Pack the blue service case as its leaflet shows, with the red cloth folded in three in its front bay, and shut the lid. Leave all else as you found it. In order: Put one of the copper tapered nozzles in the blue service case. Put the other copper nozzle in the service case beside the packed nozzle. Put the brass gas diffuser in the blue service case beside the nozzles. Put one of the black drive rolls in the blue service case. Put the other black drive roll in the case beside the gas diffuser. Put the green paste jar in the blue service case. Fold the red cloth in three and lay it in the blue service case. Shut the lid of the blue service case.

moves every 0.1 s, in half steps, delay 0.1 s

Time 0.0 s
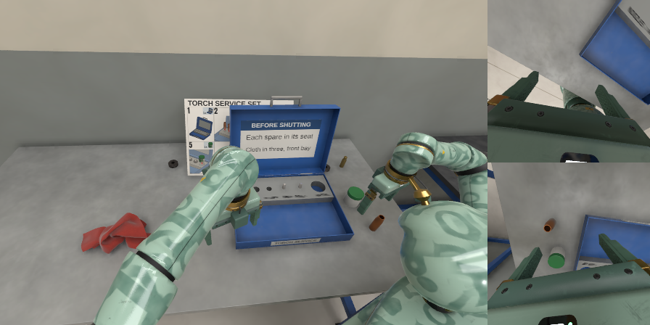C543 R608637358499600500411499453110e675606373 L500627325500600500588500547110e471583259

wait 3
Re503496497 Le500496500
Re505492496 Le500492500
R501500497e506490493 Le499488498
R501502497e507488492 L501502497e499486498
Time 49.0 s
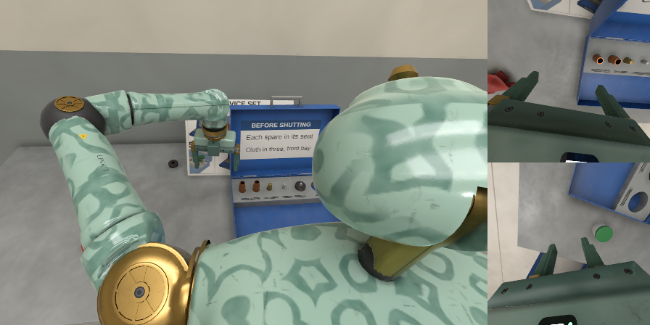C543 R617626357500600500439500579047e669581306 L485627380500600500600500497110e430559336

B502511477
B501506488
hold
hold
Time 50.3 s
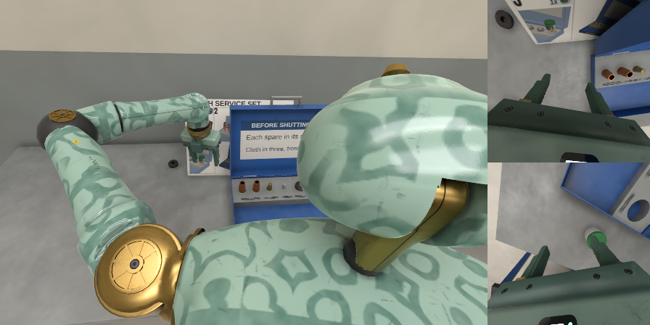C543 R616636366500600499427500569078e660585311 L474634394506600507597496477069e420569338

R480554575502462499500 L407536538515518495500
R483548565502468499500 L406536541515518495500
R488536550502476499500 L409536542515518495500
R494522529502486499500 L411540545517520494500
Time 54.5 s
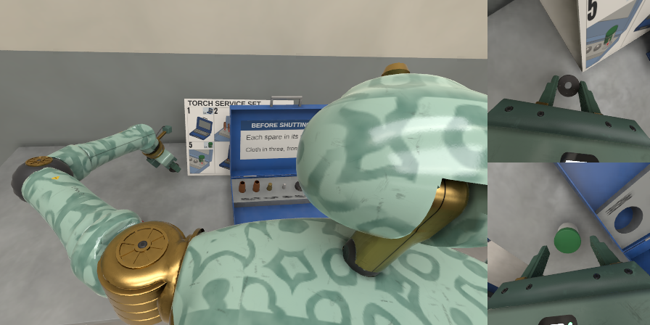C543 R610652387501600500408501539078e648590325 L442657408526591533577501436039e408586324

L594462455
L599464461498504501500
L603466470500504500500
L606468476499504498500
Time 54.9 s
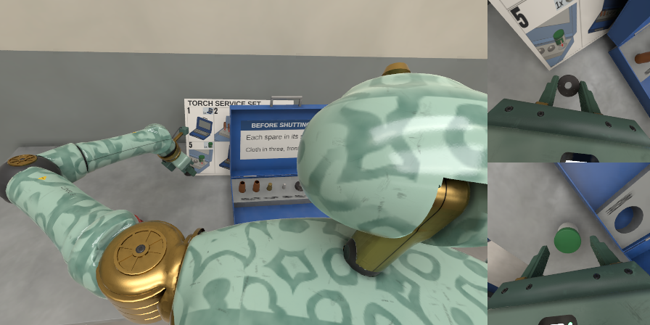C543 R610652387501600500408501539078e648590325 L461650398527591532575500434039e407582322

L605472480499504498500
L607474484e538486553
L609476488500504500500e547486560
L608478490500504500500e554486561
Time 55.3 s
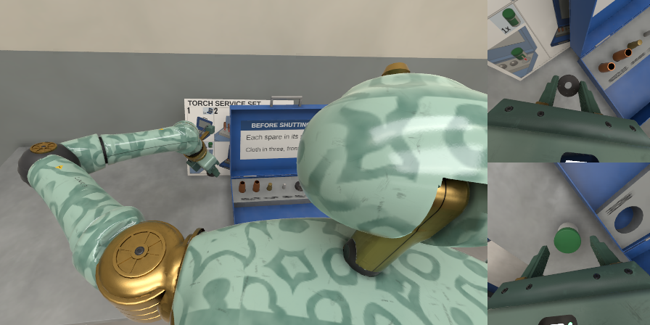C543 R610652387501600500408501539078e648590325 L483645394528591531574500433039e413580331

L609482492499504498500e564488563
L607488493e567488560
L607492497502504499500
L610496500502504499500
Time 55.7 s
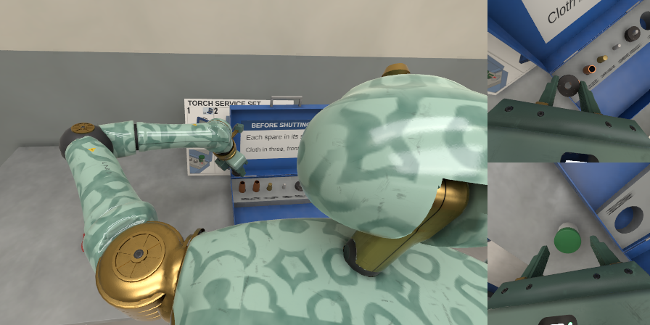C543 R610652387501600500408501539078e648590325 L502641392529591530572500431039e426578344

L608502501500504500500
L605512503499504498500
L604524505501506497500
L597534506502506499500
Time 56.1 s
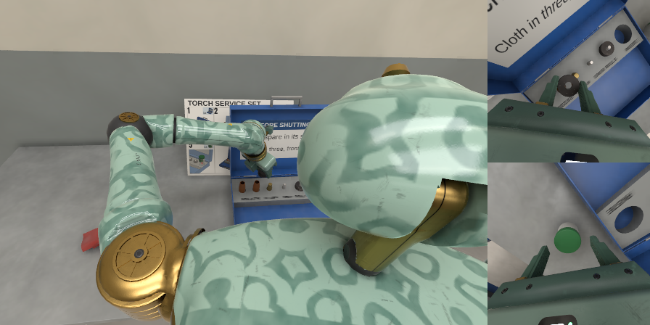C543 R610652387501600500408501539078e648590325 L528642393530591529570500429039e444578355

L579538505502506499500
L557534505
L529522502
hold
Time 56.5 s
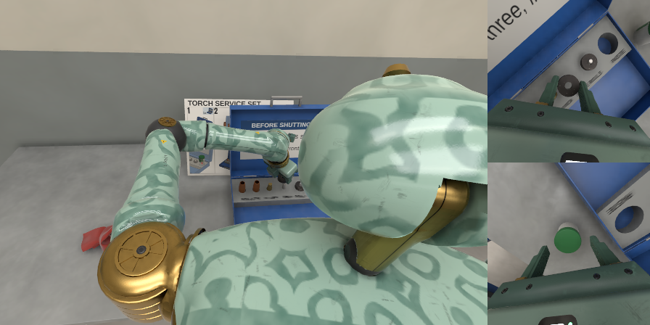C543 R610652387501600500408501539078e648590325 L545650394531591528567500426039e460583360

hold
hold
hold
hold
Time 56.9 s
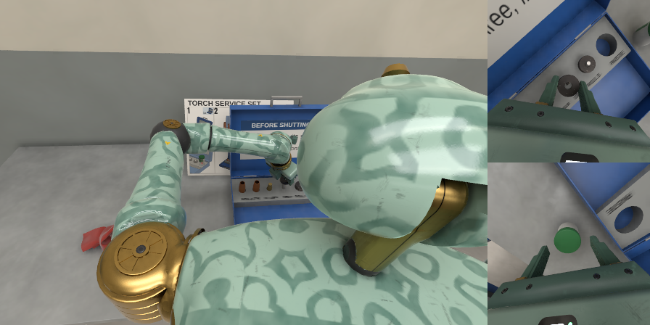C543 R610652387501600500408501539078e648590325 L546651394531591529567500426039e461584360

hold
L497498499
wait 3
L501508497
L500516496
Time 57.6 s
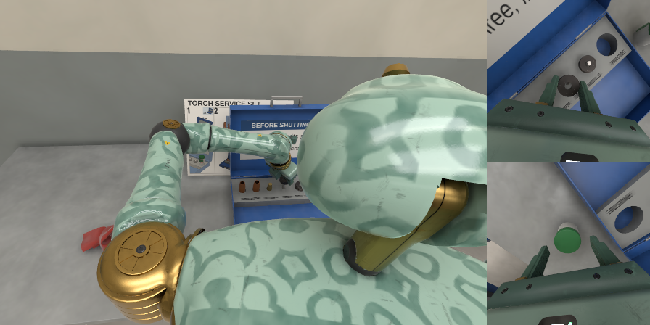C543 R610652387501600500408501539078e648590325 L546651394531591529567500426039e461584360

L500520496
L499518498
L503514501
L504512505
